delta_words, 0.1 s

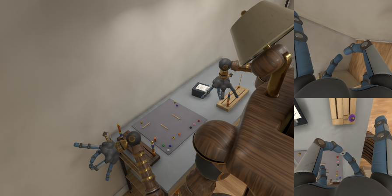R 448 1014 1187, 0 100 0, -8 0 -100, 12, tips 0 -16 162, 124 0 174, 0 16 161, -125 0 174. L -410 957 637, -90 36 -26, -16 28 95, 12, tips 0 16 163, 144 0 159, 0 -16 163, -143 0 160. Base. Camera 2023, -6 63 77, 100 10 0

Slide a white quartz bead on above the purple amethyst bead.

R right 44 up 17 away 22 ccw 1 close 12t500504498i500500500m500494496r496500497 L right 0t500500500i502500498m500500499r496500496 B500500500
